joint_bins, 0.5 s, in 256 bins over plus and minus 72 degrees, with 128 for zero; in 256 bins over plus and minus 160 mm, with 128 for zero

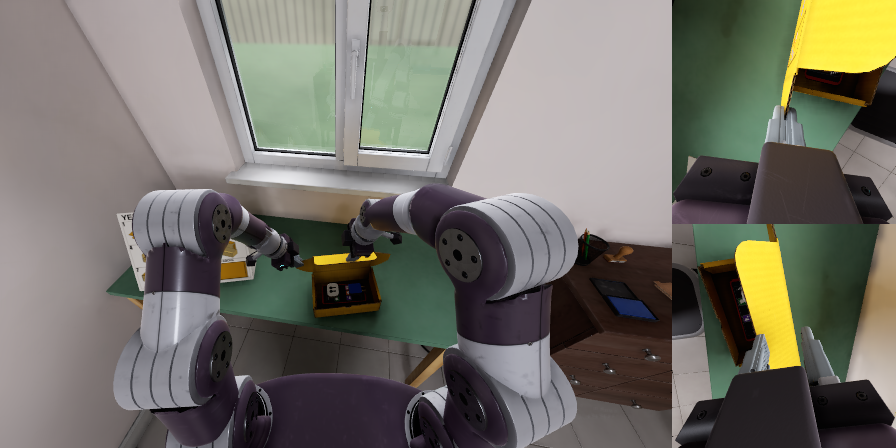R joints -19 10 11 109 13 28 -90, 457 -27 994, 31 22 -93, 93 12 34, 40. L joints 5 15 24 106 50 28 -130, 470 143 909, 27 -34 -90, -96 -19 -22, 2. Torso joints 638. Base. Camera 24 3 1519, 72 2 -69, 3 -100 0

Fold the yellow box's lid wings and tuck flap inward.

168 135 130 117 156 156 70 109 128 128 128 128 128 128 128 0 128 128 128 128
